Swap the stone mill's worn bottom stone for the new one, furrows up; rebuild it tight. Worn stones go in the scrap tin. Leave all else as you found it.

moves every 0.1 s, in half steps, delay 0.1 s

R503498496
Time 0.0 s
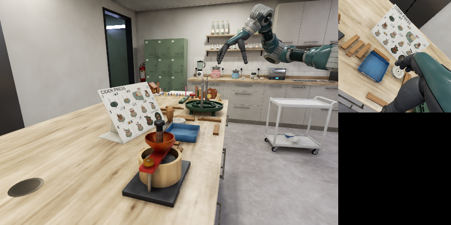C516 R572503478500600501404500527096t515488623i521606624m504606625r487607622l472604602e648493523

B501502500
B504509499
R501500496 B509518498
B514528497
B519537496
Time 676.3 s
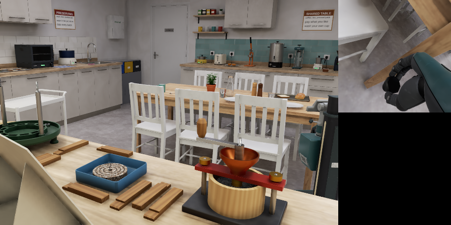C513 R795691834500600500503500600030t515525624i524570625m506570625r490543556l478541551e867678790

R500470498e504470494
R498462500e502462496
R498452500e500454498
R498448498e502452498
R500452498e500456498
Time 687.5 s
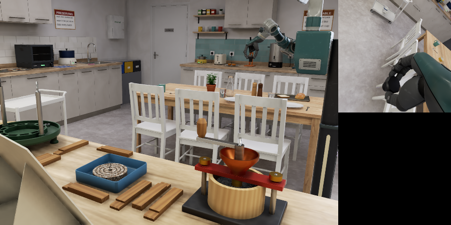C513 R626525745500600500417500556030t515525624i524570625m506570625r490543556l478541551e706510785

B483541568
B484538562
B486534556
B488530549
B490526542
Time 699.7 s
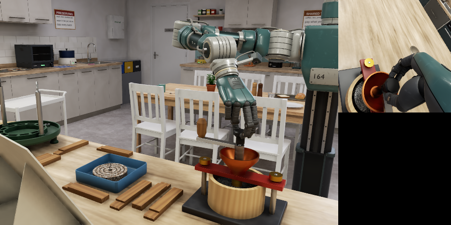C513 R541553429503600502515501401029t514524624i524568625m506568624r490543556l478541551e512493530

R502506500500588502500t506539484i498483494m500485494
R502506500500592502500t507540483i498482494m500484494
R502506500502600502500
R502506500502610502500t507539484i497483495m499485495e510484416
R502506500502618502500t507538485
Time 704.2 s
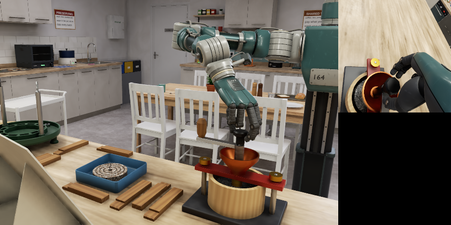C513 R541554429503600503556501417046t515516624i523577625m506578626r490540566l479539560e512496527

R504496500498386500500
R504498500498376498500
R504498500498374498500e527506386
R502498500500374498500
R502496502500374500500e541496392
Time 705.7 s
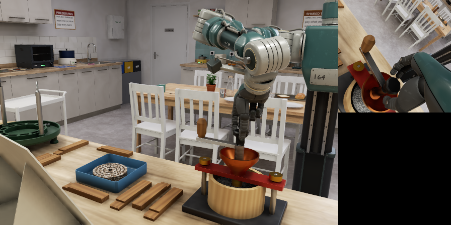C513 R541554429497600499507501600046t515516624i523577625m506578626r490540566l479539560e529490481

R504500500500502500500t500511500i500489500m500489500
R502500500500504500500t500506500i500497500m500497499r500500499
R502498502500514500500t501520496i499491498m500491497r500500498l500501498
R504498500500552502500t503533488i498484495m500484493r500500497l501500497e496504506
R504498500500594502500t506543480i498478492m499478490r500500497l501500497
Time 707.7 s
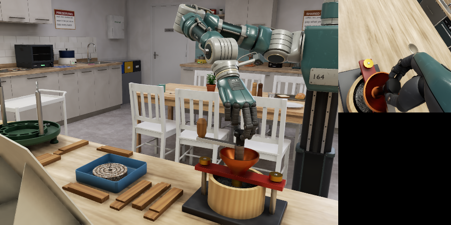C513 R542554429504600501513501401030t512523624i523567625m506569625r490543556l478542551e515481528

R502504500502574504500t507531490e490538502
R502504500502578504500t508533489i499489497m499486496e490544486
R502504500502584504500e492546468
R502504500502600504500
R502504500502614504500
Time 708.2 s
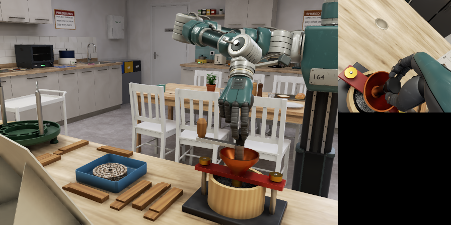C513 R542554429505600499453501412029t514524624i524568625m505570625r490543556l478542551e513489525

R502502500502622506500t505530489i498487496m500486495
R502502500504624504500t505529490e535480380
R502502500504626504500
R502500502504626504500e547484394
R504502502504626504500t505530489e553472406
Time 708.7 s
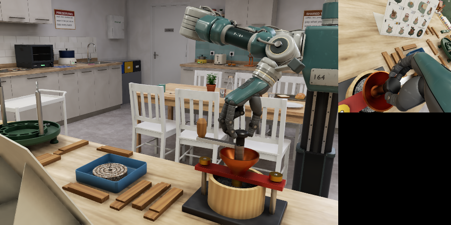C513 R542554429502600495400502498029t515525624i524568625m506570625r490543556l478542551e519486500

R504500502504618504500e554460422
R504500502504588502500t504532488i498485495m500485495e542468446
R504498500502556502500t504533487i497483495m500484494
R504498502502538502500t504534486m500483493
R504500502502534500500t504535486i497482495m500482494e514498482
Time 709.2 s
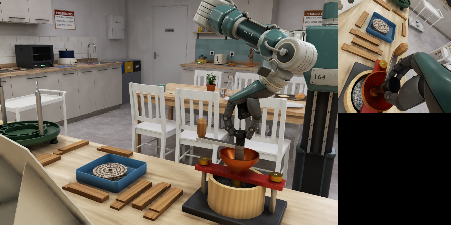C513 R542555429498600497430501571029t516525624i524569625m506570625r490543556l478542551e530480483

R506500502502534500500i498482494e522478482
R506500502500534500500e548438474
R504500502500534500500t502534486e562426470
R504498502500522502500t502533487i497483495m499484494
R504498502500510500500e518484490
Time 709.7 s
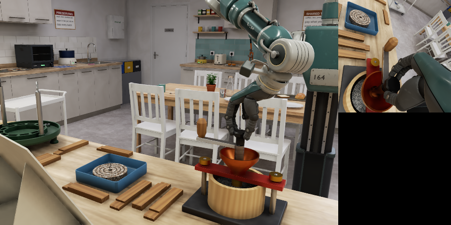C513 R542555429498600497451501587029t517525624i525569625m507570625r490543556l478542551e538470478

Rt501532488
R504500502500500500500
Rt501526492i498487497m500487496
Rt500510498i499495499m500495499
R504500502500498500500t500499500i500501500m500501500
R504500502500496500500t500499500i500501500
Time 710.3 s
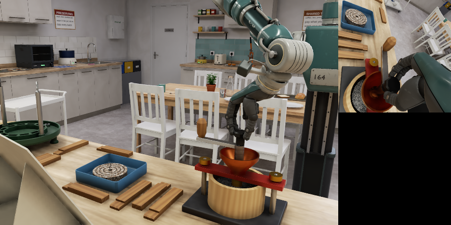C513 R542555429498600497453501588031t517524624i524570625m506570626r490543556l478542551e541467477

R504500500500488500500t500499500i500502500m500502500
R502500502500450500500t500499500i500502500m500502500
R502500502500408498500t499495500i500505500m500505500r500500501l500500501e466506536
R502500504500382498500t498493500i500507500m500507500r500498504l500499504e438526560
R500500502500376498500i500504500m500505500r500499503l500499503e424542576
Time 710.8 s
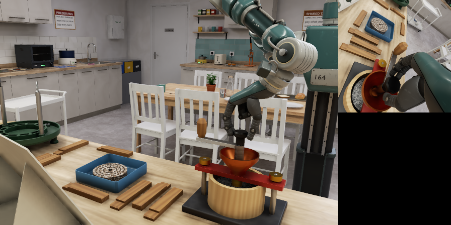C513 R542555429500600497420501560039t517520624i524574625m506575626r490543557l478542551e538466481

R500500500498376498500t498497500m500501500r500498506l501498505e426546586
R502500498498376498500l500500503e429546600
R506500498498376498500r500500504l500500503
R506500500498376498500r500500502l500500502e445550620
R506500500498378498500r500500502
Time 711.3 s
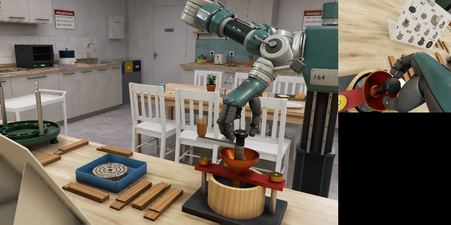C513 R542555429503600498410502456047t515516624i524577625m506578626r490541563l478540557e521477503

R502500500498384498500r500500502
R502498498496394498500t500501500r500500502l501500501
R504498498498408498500e492516560
R504500498498416498500
R504498498498422498500l500499501
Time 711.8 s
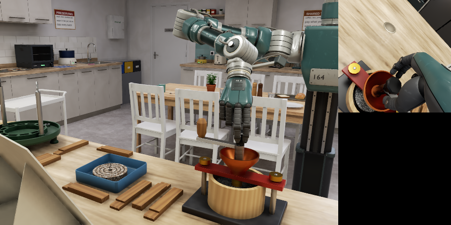C513 R542555429503600501481502402046t515516624i524577625m506578626r490541566l479540559e514486526

R502498500498424496500e494534514
R502498500498426498500e492550502
R502500502500422498500e492560488
R502498502500414500500
R504498500498406498500
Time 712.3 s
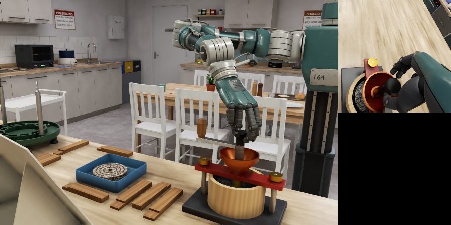C513 R542555429503600503546502411046t515516624i524577625m506578626r490541566l479539560e512494528

R504496500498396498500
R504498500498386498500
R502498500498376498500
R502498502498374498500e529504386
R502498502500374500500
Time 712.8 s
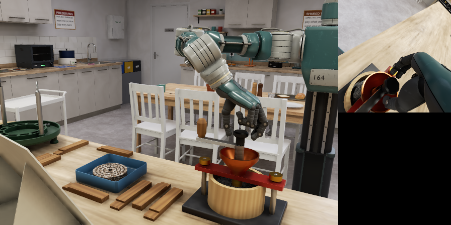C513 R541555429500600503599500487046t515516624i524577625m506578626r490541566l479539560e514501510

R502496502500374502500
R502498502500374502500e543494406
R502498502500374500500e546462418
R502500502500376500500e546436434
R500500504500376502500e540440452
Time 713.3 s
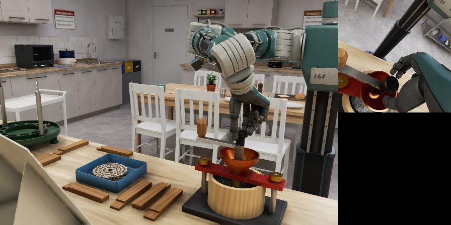C513 R542555429498600501557500582046t515516624i524577625m506578626r490541566l479539560e524498487

R498496504500406502500
R500498504502452502500
hold
R500500500500498502500
hold
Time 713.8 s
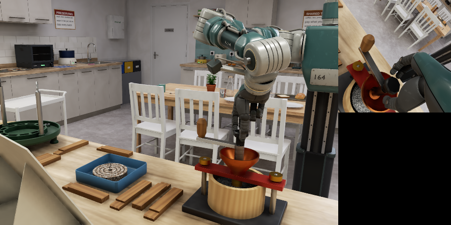C513 R542555429497600500507501600046t515516624i524577625m506578626r490541566l479539560e529490481

Rm500499500
Rt500506500i499494500m500493500
R504498502500502500500t500511500i499488500m500488500
R502498502500504500500t500507499i499496500m500497499r500500499l500500499
R502498502500506500500t502520495i499491498m500491496r500500497l500501498
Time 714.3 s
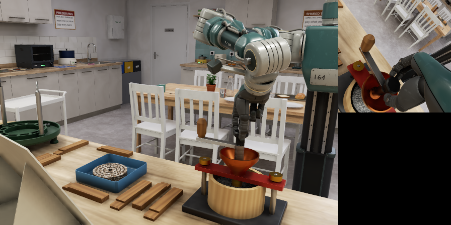C513 R542555429497600500508501600033t515523625i523570626m506571626r490541566l479539560e529490480

R504500500498534502500t504535487i498485495m500484493l501500497e498500502
R504498500500578502500t505542481i498479493m499479491r500500497l501501497
R504498502500612502500m499479491r500500497e478512530
R506498502500624500500t505542480i497476492m499476490r500500497l501500498
R508498502500624502500r500500497l500500498e460512568
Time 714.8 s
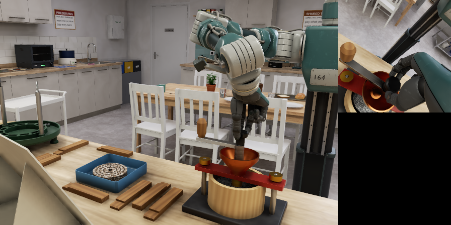C513 R541555429496600502561501579029t515526624i524570625m506571625r490541562l479540556e527491484

R508498500500624502500r500500497l500500498e458508582
R508500500500624502500t505539482i498479493m499479492l500500498e459498594
R508500498500626502500t504536485i498481494m500481493r500501497l500501498e463494604
R508500498500626502500t503533487i498483495m500484494l500501498e469494608
R508502498500624502500t502530489i498486496m500486495e477490608
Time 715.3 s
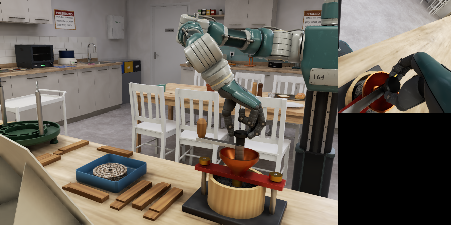C513 R541555429499600504596502471029t516524624i524568625m506569625r490541557l479541552e515491510

R508502498500616500500t501528490i498488496m499488496r499501499l500501499e487482592
R506502498500602500500t501527492i498489497m500489497l500501499e496478572
R506502498500590502500t502527492r499501499
R506502498500580504500t504532489i499488497m500487496r500501499e508462530
R504504500500572502500t505535487i499487496m499486495
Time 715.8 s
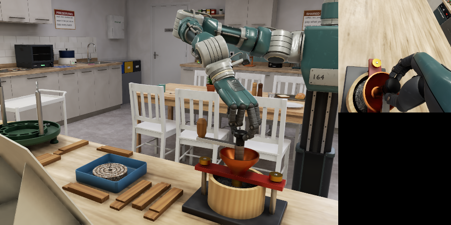C513 R542554429503600503546501411030t513523624i523567625m506569625r490542556l478542551e514486525

R504504500500566502500t506537486m499485495e506476512
R504504500502564502500t507538486i498487496r500501500e500502506
R504504500502568504500i498486496e494526500
R504504500502576504500e490540492
R502504500502582504500t507534487i498487496m500485495e490546478
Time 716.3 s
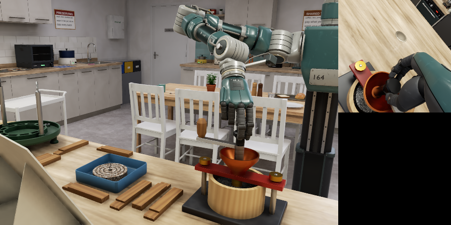C513 R542554429505600500488501401029t512524624i524567625m505569625r490543556l478542551e515482528

R502504500502592504500t507532488i498487496m500486495e494536456
R502504500502606504500t507530490i498489497m500487496
R502504500502618504500t507529491
R502502500504624506500t506529490e529488380
R502502500504626504500i498487496e541480378
